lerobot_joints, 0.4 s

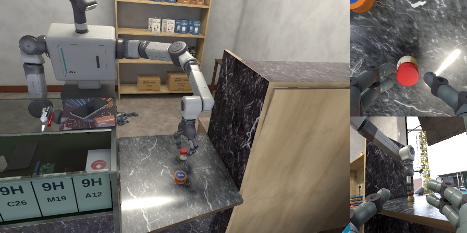R joints 30 5 -81 80 -118 -53 -139, 403 243 59, 71 55 44, 62 -78 -1, 52, tips 0 -36 145, 12 34 146, -12 34 146. L joints -60 132 46 56 -62 71 -147, 688 469 49, 0 0 -100, -83 -56 0, 43, tips 0 30 145, 12 -30 146, -12 -29 146. Torso joints 167. Camera 1473 184 721, -82 24 -51, 22 97 9
{"right_j1.pos": 29.5, "right_j2.pos": 4.6, "right_j3.pos": -80.7, "right_j4.pos": 80.0, "right_j5.pos": -118.3, "right_j6.pos": -53.3, "right_j7.pos": -139.3, "right_grip.pos": 42, "right_thumb_x.pos": 0.0, "right_thumb_y.pos": -35.6, "right_thumb_z.pos": 145.2, "right_index_x.pos": 11.5, "right_index_y.pos": 34.2, "right_index_z.pos": 146.3, "right_middle_x.pos": -11.5, "right_middle_y.pos": 33.7, "right_middle_z.pos": 146.2, "left_j1.pos": -59.9, "left_j2.pos": 131.9, "left_j3.pos": 45.7, "left_j4.pos": 55.9, "left_j5.pos": -61.9, "left_j6.pos": 71.4, "left_j7.pos": -147.5, "left_grip.pos": 34, "left_thumb_x.pos": 0.0, "left_thumb_y.pos": 30.5, "left_thumb_z.pos": 145.5, "left_index_x.pos": 11.5, "left_index_y.pos": -29.9, "left_index_z.pos": 146.5, "left_middle_x.pos": -11.5, "left_middle_y.pos": -29.2, "left_middle_z.pos": 146.1, "t1.pos": 167.5}

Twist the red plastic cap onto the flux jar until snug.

{"right_j1.pos": 29.5, "right_j2.pos": 4.6, "right_j3.pos": -80.7, "right_j4.pos": 80.1, "right_j5.pos": -118.3, "right_j6.pos": -53.4, "right_j7.pos": -139.3, "right_grip.pos": 42, "right_thumb_x.pos": 0.0, "right_thumb_y.pos": -36.2, "right_thumb_z.pos": 145.4, "right_index_x.pos": 11.5, "right_index_y.pos": 34.9, "right_index_z.pos": 146.2, "right_middle_x.pos": -11.5, "right_middle_y.pos": 34.0, "right_middle_z.pos": 146.2, "left_j1.pos": -47.9, "left_j2.pos": 125.2, "left_j3.pos": 43.0, "left_j4.pos": 70.2, "left_j5.pos": -69.7, "left_j6.pos": 68.9, "left_j7.pos": -139.7, "left_grip.pos": 34, "left_thumb_x.pos": 0.0, "left_thumb_y.pos": 29.8, "left_thumb_z.pos": 145.4, "left_index_x.pos": 11.5, "left_index_y.pos": -30.4, "left_index_z.pos": 146.4, "left_middle_x.pos": -11.5, "left_middle_y.pos": -28.7, "left_middle_z.pos": 146.1, "t1.pos": 167.5}
